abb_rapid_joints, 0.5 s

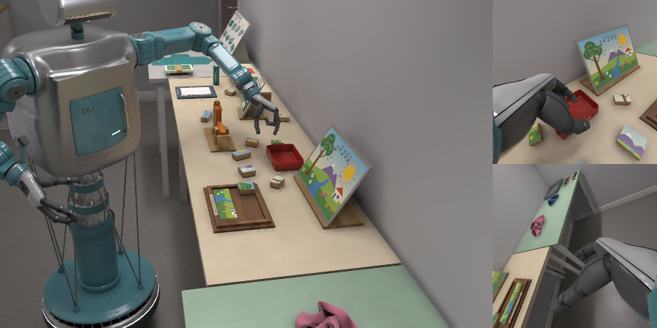R joints -21 25 28 142 55 -63 79, 385 -275 156, 44 82 -36, 71 -56 -41, 96, tips 15 -12 123, 21 106 124, 4 106 125. L joints 94 97 -108 111 55 -26 82, 467 472 128, 31 -42 -85, -81 -59 0, 29, tips 15 -17 125, 15 -77 126, 6 -43 74. Torso joints 297. Base. Camera 1398 -843 842, -54 70 -47, 78 63 3
T_ROB_R: MoveAbsJ [-21.4,24.5,27.9,141.7,55.3,-62.7,79.5], vmax, fine, tool0;
T_ROB_R: g_MoveTo 96.0;
T_ROB_R: Set_thumb [15.0,-12.0,123.1];
T_ROB_R: Set_index [21.2,105.6,124.3];
T_ROB_R: Set_middle [4.0,106.3,125.3];
T_ROB_L: MoveAbsJ [94.1,97.1,-108.3,110.9,54.5,-26.3,82.2], vmax, fine, tool0;
T_ROB_L: g_MoveTo 28.6;
T_ROB_L: Set_thumb [15.2,-16.6,124.7];
T_ROB_L: Set_index [15.3,-77.0,125.8];
T_ROB_L: Set_middle [6.3,-43.4,74.0];
Set_torso [297.5];
Set_base [0.0,0.0,0.0];

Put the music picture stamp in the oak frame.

T_ROB_R: MoveAbsJ [-21.5,24.3,27.5,141.2,55.1,-62.4,79.1], vmax, fine, tool0;
T_ROB_L: MoveAbsJ [97.2,112.9,-111.0,103.2,102.6,-24.0,22.1], vmax, fine, tool0;
T_ROB_L: g_MoveTo 28.8;
T_ROB_L: Set_thumb [15.3,-16.3,124.7];
T_ROB_L: Set_index [15.3,-77.2,125.8];
T_ROB_L: Set_middle [6.3,-43.4,74.1];
Set_torso [300.3];
Set_base [0.0,0.1,0.0];
